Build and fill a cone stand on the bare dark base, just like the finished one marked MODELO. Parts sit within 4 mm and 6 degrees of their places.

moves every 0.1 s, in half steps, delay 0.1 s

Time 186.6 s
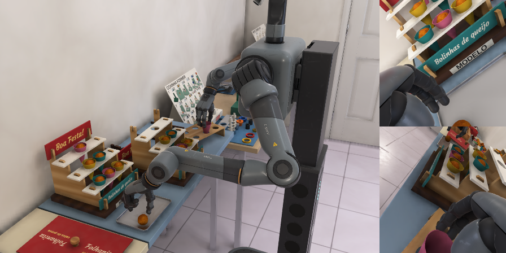C525 R522681661500600501444501417043t517517623i526577625m506577625r487541561e615601693 L461692503500600500592500460046t517484624i526422625m506422625r487460567e570639476

R493452492
R480442477
R468432462
R456428452
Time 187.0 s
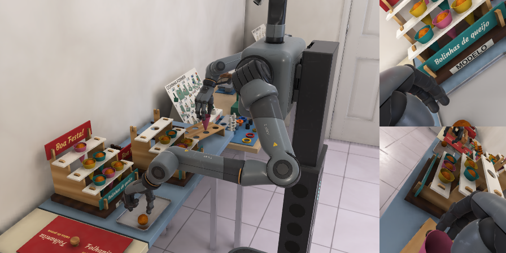C525 R519670657500600501444501417043t517517623i526577625m506577625r487541561e613598694 L461692503500600500592500460046t517484624i526422625m506422625r487460567e570639476

R449430444
R443434439500502500500
R439438439
R435444436498502501500
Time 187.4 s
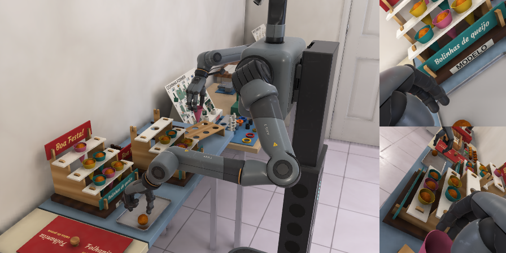C525 R508655645501600501444501417043t517517623i526577625m506577625r487541561e600604696 L461692503500600500592500460046t517484624i526422625m506422625r487460567e570639476

R433450434498502501500
R430460431498504501500
R427466430
R425474431500502500500
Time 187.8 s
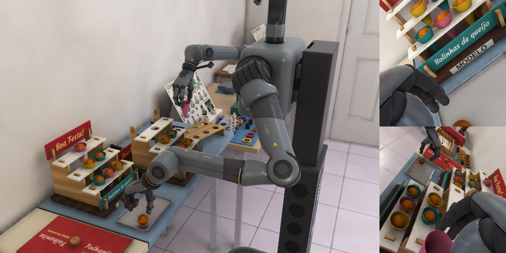C525 R493645630501600500442500419043t517517623i526577625m506577625r487541561e579610693 L461692503500600500592500460046t517484624i526422625m506422625r487460567e570639476

R423482431500502500500
R423492431
R425502437
R436510448t499504500
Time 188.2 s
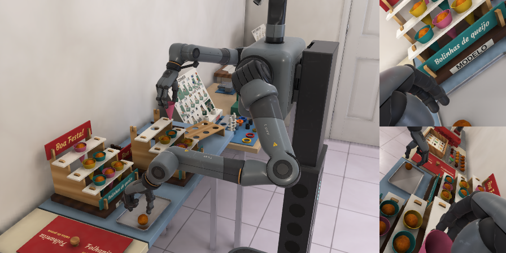C525 R477642615502600500441501419043t517517623i526577625m506577625r487541561e558612684 L461692503500600500592500460046t517484624i526422625m506422625r487460567e570639476

R448514461
R465512472
R477510483
R489506493
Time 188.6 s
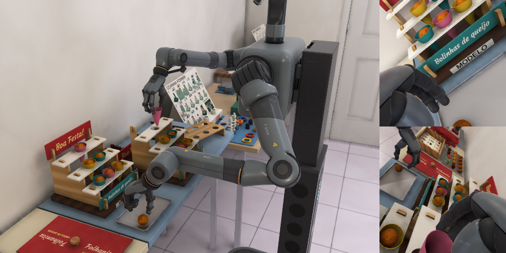C525 R466644607501600500441501419043t516517624i526577625m506577625r487541561e550613678 L461692503500600500592500460046t517484624i526422625m506422625r487460567e570639476

R497502499
hold
hold
hold
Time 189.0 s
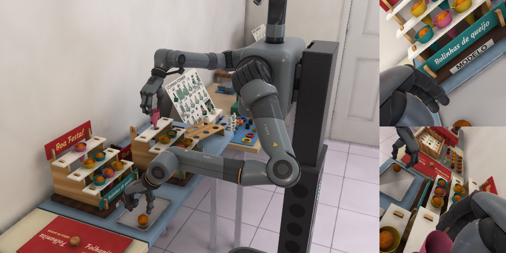C525 R466645607501600500441500419043t516517624i526577625m506577625r487541561e550613678 L461692503500600500592500460046t517484624i526422625m506422625r487460567e570639476

R501512502501502502500
R501526504t501504499i500497499
R501542504499502503500
R501550504
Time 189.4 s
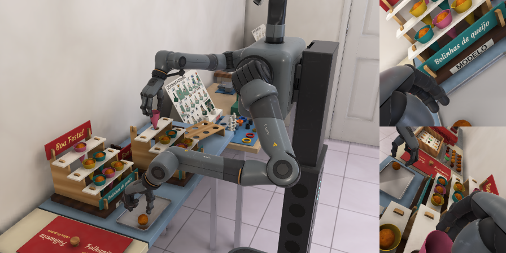C525 R465648607500600500440500420043t516517623i526576625m506577625r487541561e551616678 L461692503500600500592500460046t517484624i526422625m506422625r487460567e570639476

R501550502
R500542500
R499530498
R500520500t501503500i500498500
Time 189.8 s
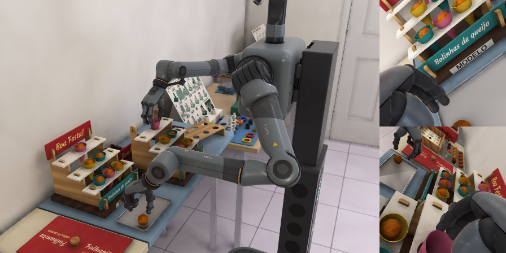C525 R466658608499600500440499420043t516517623i526576624m506577625r487541561e553619677 L461692503500600500592500460046t517484624i526422625m506422625r487460567e570639476

Rt500501500i500499500m500499500
R500502500t500499500i500501500m500501500
Rt500499500i500501500m500502500
Rt500498500i500502500m500503500
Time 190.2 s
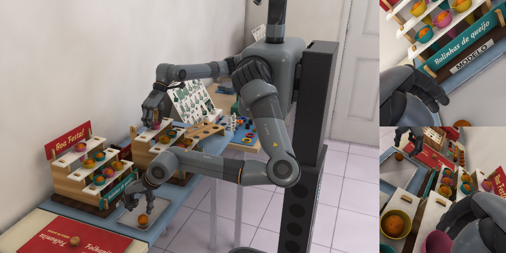C525 R465660608499600500440499420045t516515623i526577625m506577625r487541561e553620677 L461692503500600500592500460046t517484624i526422625m506422625r487460567e570639476

Rt500497500i500503500m500503500
Rt500496500i500504500m500504500
Rr500499503
Rr500499504
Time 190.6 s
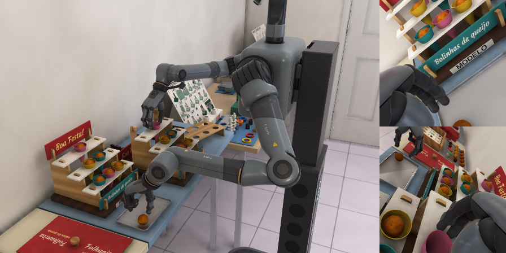C525 R465660608499600500440499420052t516512623i527581625m506581625r487541561e553620677 L461692503500600500592500460046t517484624i526422625m506422625r487460567e570639476

Ri500501500r500500504
hold
Rr500500502
hold
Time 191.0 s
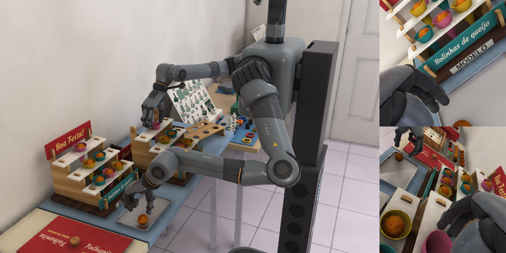C525 R465660608499600500440499420055t516511623i527582625m506582625r487540567e553620677 L461692503500600500592500460046t517484624i526422625m506422625r487460567e570639476

hold
R500484500 L504514501
R501466502500502500500t500504500i500497500m500497500 L508526499
R497452510500510500500t500509500i499492500m500492500e498476513 L508536497
R495446521500520500500t500512500i499488500m500488500 L504540499t500497500i500503500m500503500
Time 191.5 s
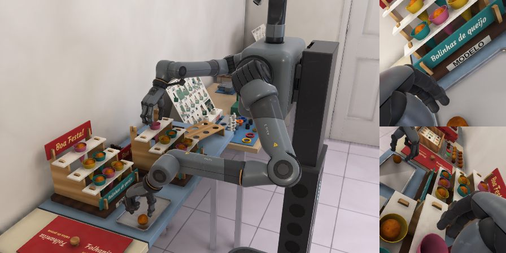C525 R465654608499600500438499422047t516515623i526579625m506579625r487540567e553617678 L463697503500600500592500460046t517484624i526422625m506422625r487460567e571640477

R490442544500530500500t500511500i499488500m500488500 L501534502t500494499i500504499m500502499
R482446565500536500500t500510500i499490500m500490500 L501524502t500496500m500502500
R479462581499538498500i500495500 L500512500t500493500i499508500m500507500
R476476589500538500500t500502500i500497500 Lt500490500i499511500m500512500
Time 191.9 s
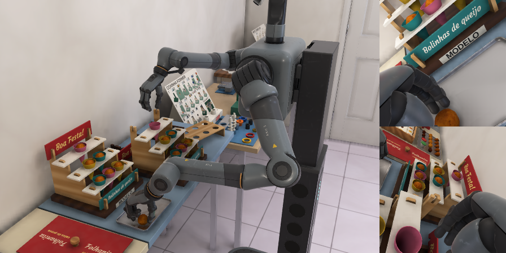C525 R462643621499600500420499440022t516527623i525566625m506565625r487540567e556613683 L463703503500600500592500460036t517479624i526427625m506426625r487460567e570641478

R475492593500538500500t501498500i500499500 Lt500496500i500505500m500506500
R477504593502538499500t501502499i500497499m500497499r500500499 Lt501497499i500501499m500499499r500500499
R479514592502538499500t500501500i500499500m500499500r500500499 Lt501495499r500500497
R478522590500538500500i500499500m500499500 Lt501494499i500503499m500501499
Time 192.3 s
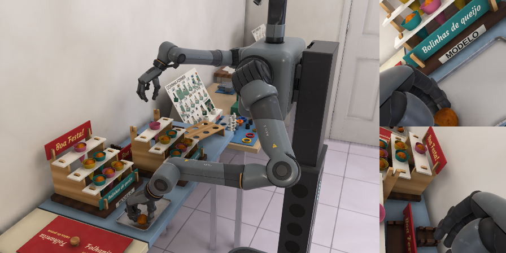C525 R457643641499600500406499465018t517528623i525563624m506563624r487540566e561612686 L463703503500600500592500460030t517476623i526429625m506430624r487460565e570641478

R479532587500536500500t500504499i500498499m500498499r500500498 Lt500496499i500505499r500500497
R479538587500536500500t500501500i500501500m500501500r500500501
R481544585500538500500t500501500i500499500m500500499r500500501 Lr500499498
R483550580502538499500t500503500i500499500m500499500r500500499
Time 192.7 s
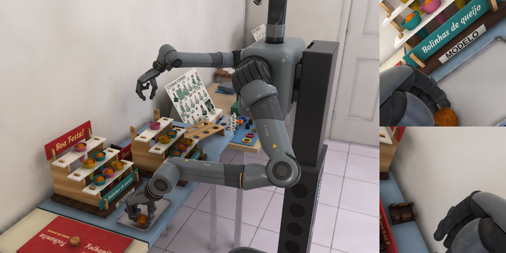C525 R452651660500600499400500492017t517530623i525563624m506563624r487540566e563614686 L463703503500600500592500460029t516476623i526430625m506431624r487459562e570641478

R484554577502538499500r500500497 Lt501495499m500501500
R486558575500538500500t500499501i500502501m500501501r500500501
R486560568500538500500m500502501
R486560564502536499500
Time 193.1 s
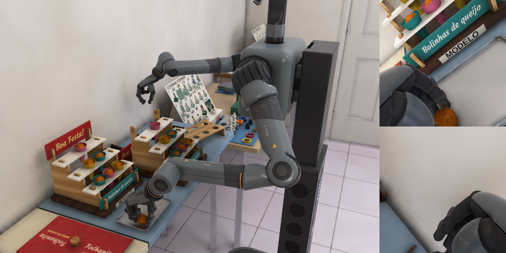C525 R449663676500600499402500520016t517530624i525564625m506563624r487540566e563619684 L463703503500600500592500460029t516476623i526430625m506431624r487459561e570641478

R489556553503530501500t500499500
R493546541501524502500
R497534528500518500500
R498522518500512500500
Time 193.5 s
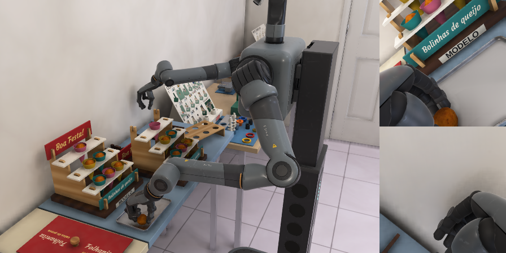C525 R447673686500600499408501538018t517530624i525564625m506564625r487540567e561622680 L463703503500600500592500460029t516476623i526430625m506431624r487459561e570641478

R499510509
hold
R500500500
hold
L500496500
L500484500
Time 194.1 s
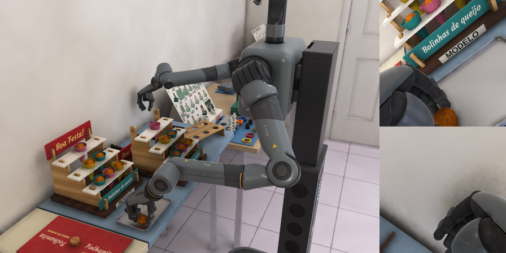C525 R447675687500600500409500540018t517530624i525564625m506564625r487540567e560623680 L463703503500600500592500460029t516476623i526430625m506431624r487459561e570641478

L499470504
L491458522
L483450542
L479442562
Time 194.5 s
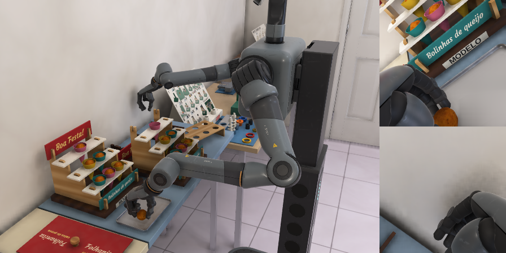C525 R447674687500600500409500540018t517530624i525564625m506564625r487540567e560623680 L461696506500600500592500460029t516476623i526430625m506431624r487459561e568642478

L477434575
L479432581
L484432584t502494500m500502500r500500499
L487434585
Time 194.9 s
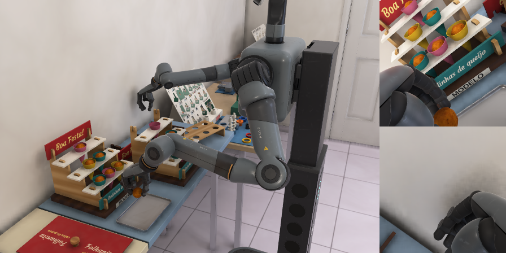C525 R447675687500600500409500540018t517530624i525564625m506564625r487540567e560623680 L457682522500600500592500460029t516476623i526430625m506431624r487459561e559646481

L489438586t502493499m500502499r500500498
L493440589
L494442593t500493498r500499499
L498444594500500500500
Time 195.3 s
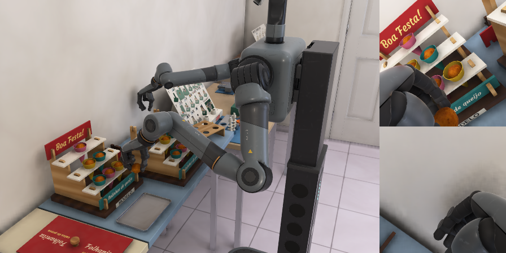C525 R447675687500600500409500540018t517530624i525564625m506564625r487540567e560623680 L454669541500600500592500460028t518475624i526430625m506431624r487459559e545651487

L500448593
L505450594
L508454597
L510458598
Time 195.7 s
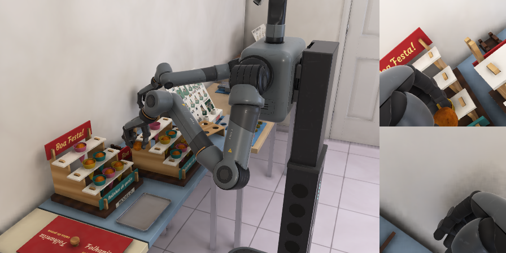C525 R447675687500600500409500540018t517530624i525564625m506564625r487540567e560623680 L455657562500600501592500460028t517475623i526430625m506431624r487458559e529653497

L513462599
L517464600500500500500
L522470600
L525478597
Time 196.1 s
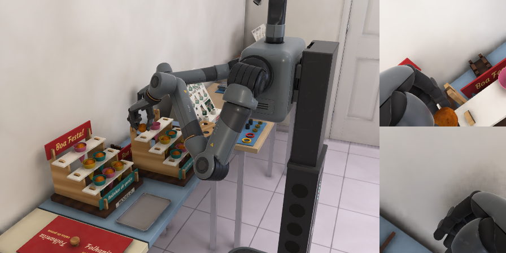C525 R447675687500600500409500540018t517530624i525564625m506564625r487540567e560623680 L458650584500600500592500460028t517475623i526430625m506431624r487458559e516653513

L527486592
L525496580
L522504564
L516512541
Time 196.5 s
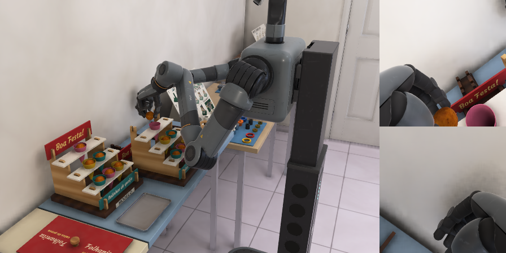C525 R447675687500600500409500540018t517530624i525564625m506564625r487540567e560623680 L463647603501600500592500460028t517475623i526430625m506431624r487458559e511652526

L512516521t501496500
L504512507r500501501
hold
Lt501495499m500501500
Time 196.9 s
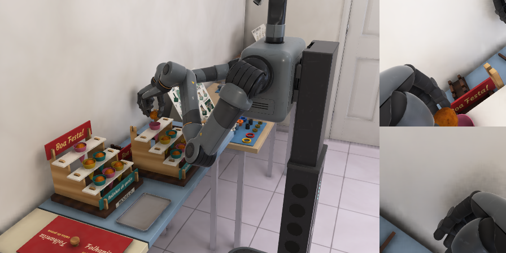C525 R447675687500600500409500540018t517530624i525564625m506564625r487540567e560623680 L465650607501600501592500460029t517476624i526430625m506431624r487458560e512652527

L500500500
L500502500
L502510499501500504500
L504520501502498506500
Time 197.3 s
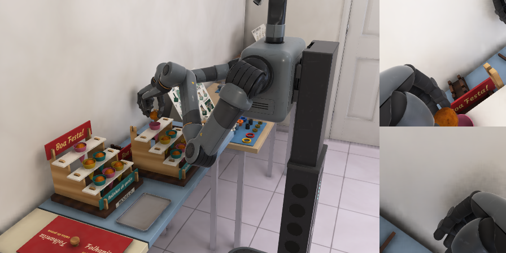C525 R447675687500600500409500540018t517530624i525564625m506564625r487540567e560623680 L465650607500600501592500460029t517476624i526430625m506431624r487459560e513653526

L506528498502498506500
L504530499
L502526499
L500518500t500496500i500503500
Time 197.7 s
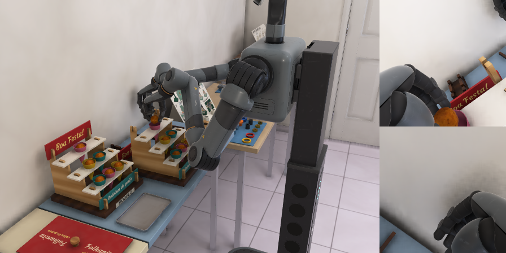C525 R447675687500600500409500540018t517530624i525564625m506564625r487540567e560623680 L466656607497600502592503461029t517476624i526430625m506431624r487459560e516654523

L500510500t500499500i500501500m500501500
Lt500501500i500499500m500499500
Lt500501500m500498500
Lt500502500i500498500m500498500
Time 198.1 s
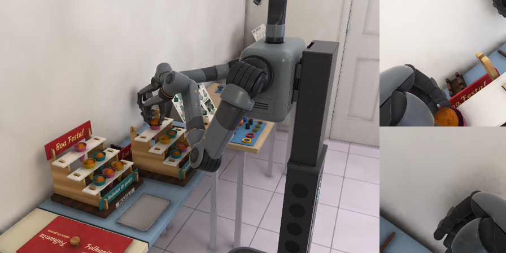C525 R447675687500600500409500540018t517530624i525564625m506564625r487540567e560623680 L466658607497600502592504461031t517477624i526429625m506431624r487459560e516654522

hold
Li500499500
Li500501500m500499500
Li500501500
Lt501501500m500498501
hold
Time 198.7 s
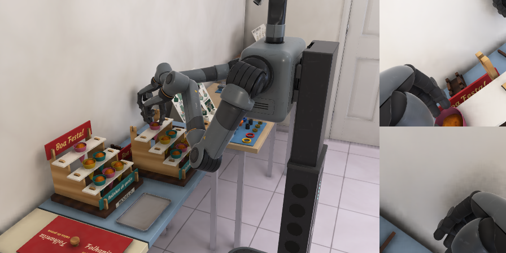C525 R447675687500600500409500540018t517530624i525564625m506564625r487540567e560623680 L466658607497600502592503461033t517478624i526429625m506429624r487459560e516654522

R499500496 L500498500
R497502484e496496499 L499486498m500499500
R495502466499500498500 L496472493t500499500
R489504444498500494500 L483466470t499500500r500501503
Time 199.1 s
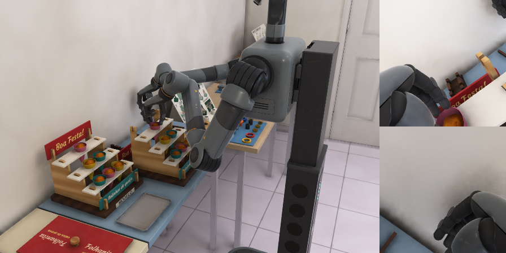C525 R447675685500600500409501540018t517530624i525564625m506564625r487540567e559623679 L466656607497600502592503461034t517479624i526429625m506428624r487459560e515654523

R487510424497500492500 L468466445r500501505
R484512410497500492500 L458468421
R483512402497500491500 L455466407r500500503
R481514401497500491500 L458466402499500498500r500500502e497492448
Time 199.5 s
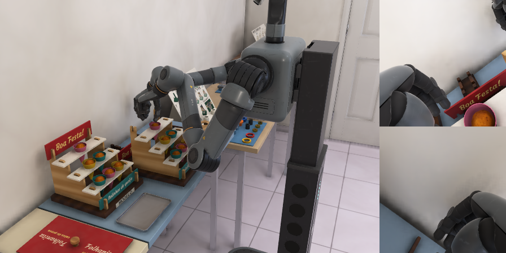C525 R444677668506600498409506540018t517530624i525564625m506564625r487540567e553625672 L459649594497600502592503461034t517479624i526429625m506428624r487460565e515653516

R483516400497500491500 L462470401
R481516403497500491500 L464472400
R481516403495500491500e455496450 L466474400497500499500
R481516407495500491500 L467476397
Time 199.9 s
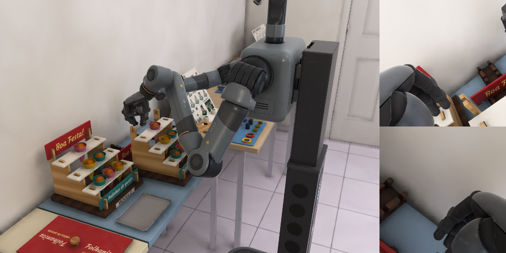C525 R440681647513599495409514540018t517530624i525564625m506564625r487540567e543626662 L450643572498600502592503461034t517479624i526429625m506428624r487460566e516651505

R483514413497500492500 L469478397
R485512425498500494500 L471480398499500498500
R487510439498500494500 L475482403
R492508458 L481486415497500499500
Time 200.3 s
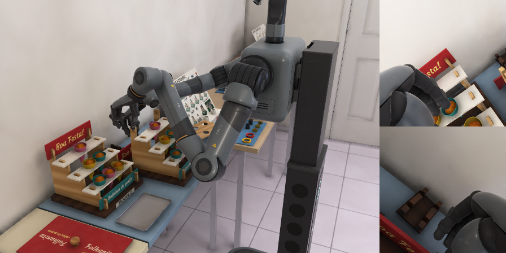C525 R437683629518598493410520540018t517529624i525564625m506564625r487540567e536625650 L444638550499600501592501461034t517479624i526429625m506428624r487460566e518649498

R495506472 L487490431
R498502488 L490492453
L493496468
L499498484
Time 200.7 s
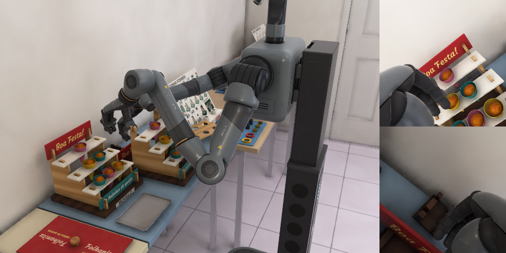C525 R436684624519598492411521540018t517529624i525564625m506564625r487540567e535625647 L441636536499600500592501460034t517479624i526429625m506428624r487460566e520648494

hold
hold
hold
hold
R499512503498502501500
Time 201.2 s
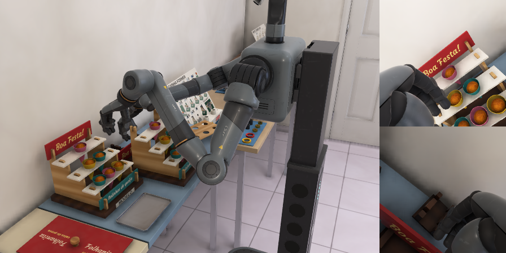C525 R436685624519598492411521540018t517529624i525564625m506564625r487540567e535625648 L441636535499600500592500461034t517479624i526429625m506428624r487460566e520648494

R496524506498506501500
R498536505498506501500
R499538503
R501532502
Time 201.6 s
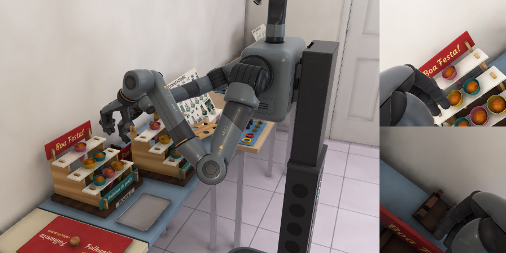C525 R435690625519598490412521542018t517529624i525564625m506564625r487540567e535626645 L441636535499600500592500461034t517479624i526429625m506428624r487460566e520648494

R500522500 L500500500
hold
R500504500
hold
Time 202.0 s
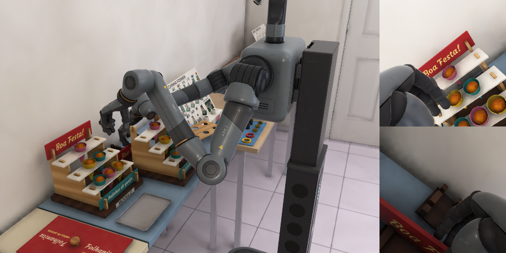C525 R435694625519598490412521542018t517529624i525564625m506564625r487540567e535626643 L441636535499600500592500461034t517479624i526429625m506428624r487460566e520648494

Rt500505500i499494500m500495500
hold
Rt500505500i499493500m500494500
Rt500505500i499493500m500494500
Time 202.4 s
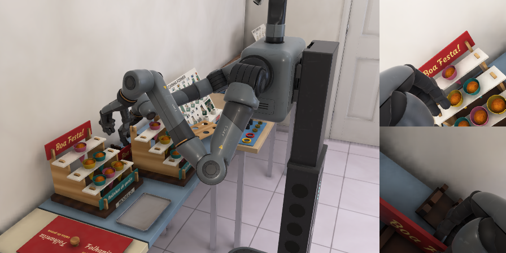C525 R435694625519598490412521542009t517534624i525559625m506559625r487540567e534627643 L441636535499600500592500461034t517479624i526429625m506428624r487460566e520648494

Rt500505500i499493499m500494500
Rt500500499i500497499m500494500
Rt501508497i500494498m500497498r500500499
Rt502517494i499491497m500495496r500500497
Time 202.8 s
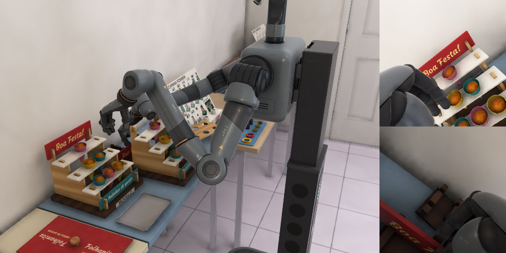C525 R435694625518598490412521542004t517534624i524554625m506554626r487540567e534627643 L441636535499600500592500461034t517479624i526429625m506428624r487460566e520648494

Rt503523491i499489495m500493494
Rt503521492m500492495r500500497
Ri499488495r500500497
Rr500500497
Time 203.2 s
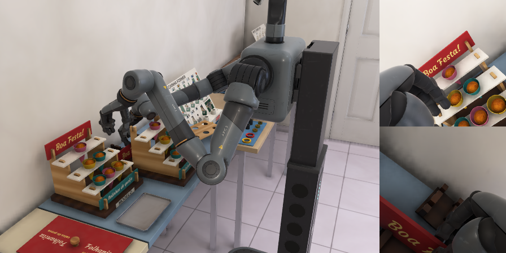C525 R435694625518598490412521542001t517537623i524554625m506554624r487540563e535627643 L441636535499600500592500461034t517479624i526429625m506428624r487460566e520648494

Rr500500497
hold
Rr500501497
R502492499
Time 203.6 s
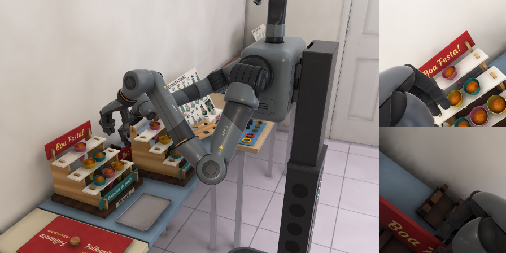C525 R435694625518598490412521542001t517537623i524554625m506554624r487540560e535627643 L441636535499600500592500461034t517479624i526429625m506428624r487460566e520648494

R502478499
R501462502r500501499
R501452502
R502440499e496482525
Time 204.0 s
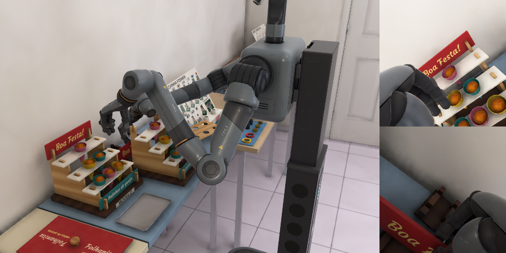C525 R435689625518598490412521542001t517537623i524554625m506554624r487542557e535626646 L441636535499600500592500461034t517479624i526429625m506428624r487460566e520648494

R503422501499500498500
R507408502499498496500
R513402502
R517398500501498496500
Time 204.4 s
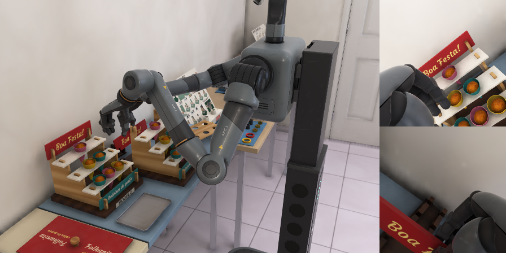C525 R436672625520598490412522542001t517537623i524554625m506554624r487542557e534621653 L441636535499600500592500461034t517479624i526429625m506428624r487460566e520648494

R520398497500498494500
R526402495498498494500e495472523
R532404489499498496500e498474524
R540412480499498496500
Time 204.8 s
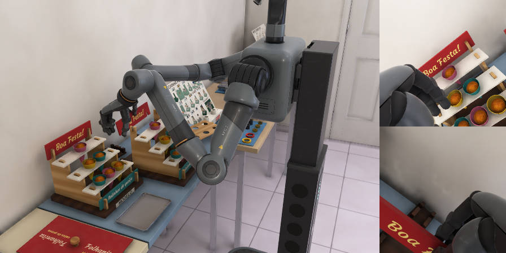C525 R441651624522597490412524541001t517537623i524554625m506554624r487542557e534616658 L441636535500600500592500461034t517479624i526429625m506428624r487460566e520649494

R546422469499498496500
R546448461499498496500
R539478455501498496500
R527504461
